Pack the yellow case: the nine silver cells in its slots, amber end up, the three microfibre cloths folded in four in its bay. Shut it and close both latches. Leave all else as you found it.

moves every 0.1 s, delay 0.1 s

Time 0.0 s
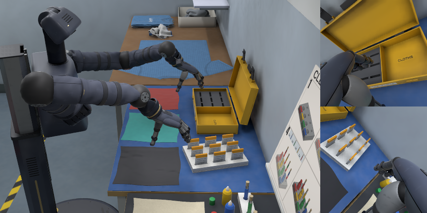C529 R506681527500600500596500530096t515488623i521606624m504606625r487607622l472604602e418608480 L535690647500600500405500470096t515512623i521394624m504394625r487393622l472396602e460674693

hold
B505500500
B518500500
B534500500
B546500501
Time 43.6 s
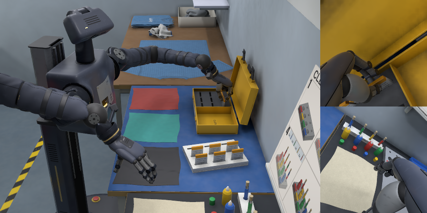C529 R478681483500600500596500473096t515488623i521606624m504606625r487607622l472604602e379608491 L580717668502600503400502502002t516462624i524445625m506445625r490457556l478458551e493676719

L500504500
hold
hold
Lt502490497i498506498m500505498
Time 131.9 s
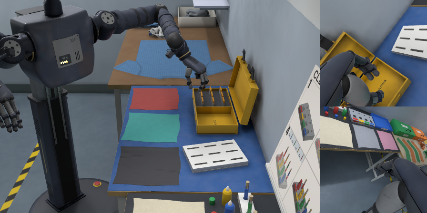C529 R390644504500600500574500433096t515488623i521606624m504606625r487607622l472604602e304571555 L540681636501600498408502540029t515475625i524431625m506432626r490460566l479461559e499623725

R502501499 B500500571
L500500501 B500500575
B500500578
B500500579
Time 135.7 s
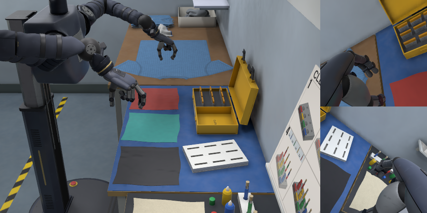C529 R473651534500600500600500491073t515502624i524588626m506592625r490540566l478539560e376587509 L511683722502600499402502481045t515483625i524423625m506423626r490460566l479461559e428625773

R519537516500498500500t500512500i500491500m500488500 L494513474500505501500
R520539517500498500500t500504500m500495500 L493514472501505500500
R520539518500498500500t500503500m500495500 L493514473501505500500
R518539520500498499500i500498500m500498500 L493514472500505501500
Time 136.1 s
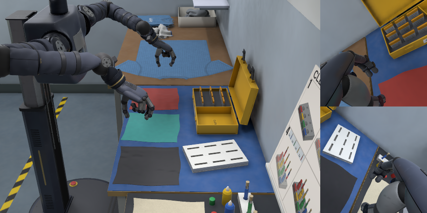C529 R482667541499600500600501494050t515514624i524578626m506580625r490540566l478539560e391606499 L508689711501600500401501488046t515484625i524423625m506423626r490460566l479461559e433632771

R517538521500498499500t500512499i499493499m500494499r500500498l501501498 L493514472500506501500
R515537524499498500500t500502500i500498500m500498500r500500499l501500500e527584505 L493514471500506500500
R513536528499498500500i500502500m501500500r500500501 L493515471500506500500
R510534532m500502500r500500501l500500501 L493516470500506500500
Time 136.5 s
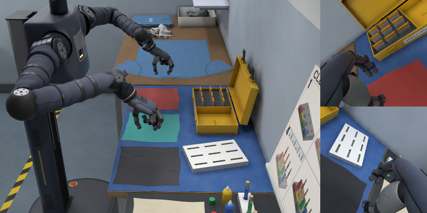C529 R489683550499600500600501497040t515520624i523574625m506576625r490540565l479539559e403640500 L505695699501600500400501497046t515484625i524423625m506423626r490460566l479461559e439640767

R507532535500498500500 L492516470500506501500
R504529537 L492515470500506501500
R501527538500498499500 L493515470500506500500
R497525540 L493515470500506500500e514519486
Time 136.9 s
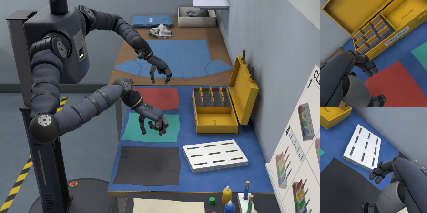C529 R492697565499600500600501500046t515516624i524577625m506577625r490540566l479539560e412661509 L501702686500600500400500506046t515484625i524423625m506423626r490460566l479461559e445650761

R495523542500499500500 L493514471500505500500e514518485
R494520543500499500500 L494514472500505500500
R493518543 L493514473500505500500
R491517543500499500500 L493513475499505500500
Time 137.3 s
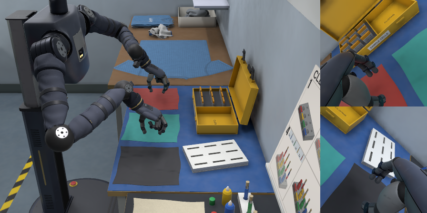C529 R491706583500600500600500501046t515516624i524577625m506577625r490540566l479539560e418675521 L497709673500600500401500514046t515484625i524423625m506423626r490460566l479461559e450659754

R491518543 L494513476499505500500
R492521541500499500500 L494517475500505500500
R493524538e505520527 L494522475500505500500
R495529526500499500500 L495527481500504500500
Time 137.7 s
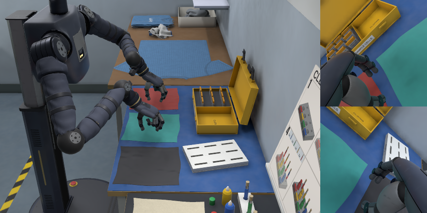C529 R488715601500600500600500503046t515516624i524577625m506577625r490540566l479539560e422686535 L494715663500600500402500521046t515484625i524423625m506423626r490460566l479461559e453667747

R497530514 L497529490e498512491
R498527505 L499526496e497507496
R499520501 L500520499
R500511500 L499511500
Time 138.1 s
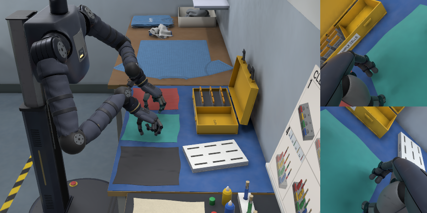C529 R488728607500600500600500503046t515516624i524577625m506577625r490540566l479539560e419689538 L493728659500600500403500524046t515484625i524423625m506423626r490460566l479461559e452671744

R500504500 L500503500
hold
hold
hold
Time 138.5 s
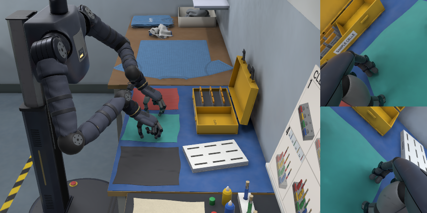C529 R488729607500600500600500503046t515516624i524577625m506577625r490540566l479539560e419689538 L493729659500600500403500524046t515484625i524423625m506423626r490460566l479461559e451671744

hold
L500501500
R500502500 L500502500
R500503500 L499503500
R500504500 L499503500
R500504500 L500503500
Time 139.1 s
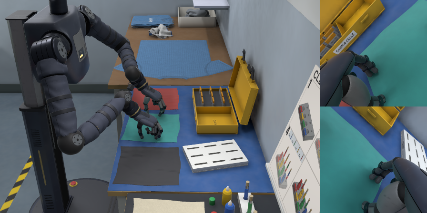C529 R488730607500600500600500503046t515516624i524577625m506577625r490540566l479539560e419689538 L493729659500600500403500524046t515484625i524423625m506423626r490460566l479461559e451671744

R500504500 L500503500
R500503500 L500504500
R499504500 L500504500
R499505500 L499504500500501500500
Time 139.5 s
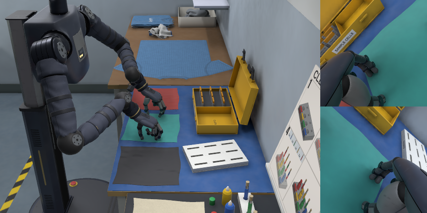C529 R488730607500600500600500503046t515516624i524577625m506577625r490540566l479539560e418689538 L493730659500600500403500524046t515484625i524423625m506423625r490460566l479461559e451672743

Rm501500501
hold
L500503500
R500504500
hold
Lm501499500
Rm500501500
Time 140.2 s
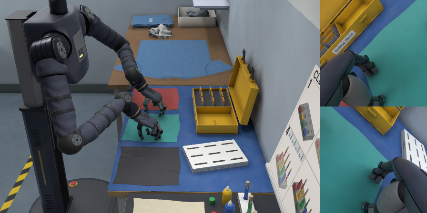C529 R488730607500600500600500503046t515516624i524577625m506577625r490540566l479539560e419689538 L493730659500600500403500524046t515484624i524423625m507423625r490460566l479461559e451672744

hold
Rt500505500i500495500m500495500 Lt500494500i500505500m500504500
Lt500495500
Ri500495500 Li500505500m500505500
Rt500505500i500495500m500495500 L500504500t500495500i500505500m500505500
Ri500495500m500495500 Li500505500m500505500
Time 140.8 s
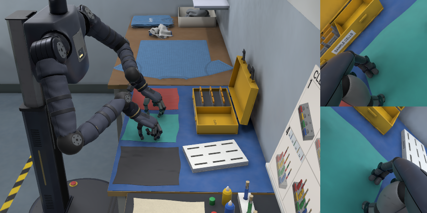C529 R488730607500600500600500503040t514517624i524573626m506572625r490540566l479539560e419689538 L493730659500600500403500524040t514482625i524427625m507428625r490460566l479461559e451672743

Rt501505500i500494500m500495500 Lt501494500i500505500m500505500
Rt501506500i500494500m500495500 L500503501t501494500i500506500m500505500
Ri500494500m500495500 Lt501493500i500506500m500505501
Rt501507500i500494500m500495500 Lt501493499i500506499m500505500
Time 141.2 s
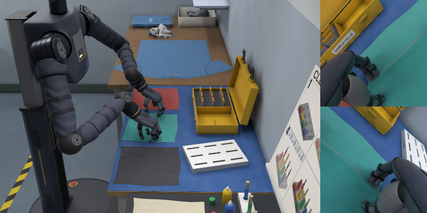C529 R488730607500600500600500503034t515519625i524568626m506567625r490540566l479539560e419689538 L493730658500600500403500525032t514480625i524432626m507433625r490460566l479461559e451672744

Rt500507500i500493500m500495500 L501504501t501493500i500506500m500505500
Rt500507499i500493499m500495500 Lt501493500i500506500m500506500
Rt500508499i500492499m500495500 Lt501499500m500505500
Rt500508499i500492499m500495500 L500504501i500506500m500505500
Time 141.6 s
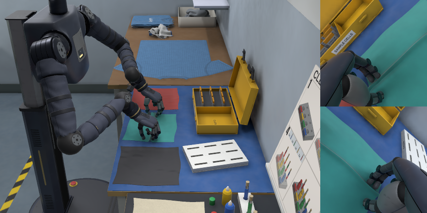C529 R488730607500600500600500503023t515523625i524562626m506561625r490540566l479539560e419689538 L493730658500600500403500525022t514476625i524439626m507439626r490460566l479461559e451672744

R500504499t501502500m500495500 Li500506500m500506500
Ri499494500m500495500 L501503501i500506500
Ri499494500m500495500 L500503501i499507500m500506500
Ri499494500m500495500 Li499507500m500506500
